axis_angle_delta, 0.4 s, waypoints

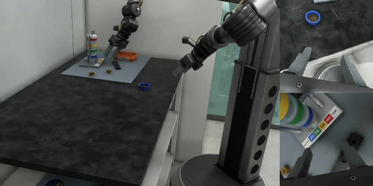R 405 -593 849, 40 -31 -86, -89 -35 -29, 61. L 298 -92 895, 17 -63 -76, -97 -26 0, 62. Base. Camera 1145 934 1348, -49 -78 -39, -86 51 4

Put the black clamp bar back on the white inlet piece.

right position: -2.6 2.1 -1.7; rotation: 0.57 0.37 -0.73 41.0
left position: 0.0 0.0 0.0
base: 0.0 0.0 0.0
